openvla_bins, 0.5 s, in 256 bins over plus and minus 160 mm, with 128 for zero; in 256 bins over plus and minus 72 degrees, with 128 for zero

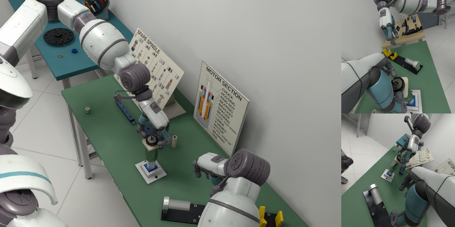R 116 234 1092, -7 71 71, -50 -64 59, 41, tips 22 15 146, 22 100 148, 9 54 93. L -68 104 1245, -13 80 59, -84 -41 36, 31, tips 24 -23 134, 24 -93 136, 9 -55 87. Base. Camera 1143, 7 -71 -70

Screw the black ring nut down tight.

128 128 128 128 128 128 89 128 128 128 128 128 128 128 128 128 126 128 129 131 93 94 64 128 128 128 128 128 128 127 129 130 128 128 128
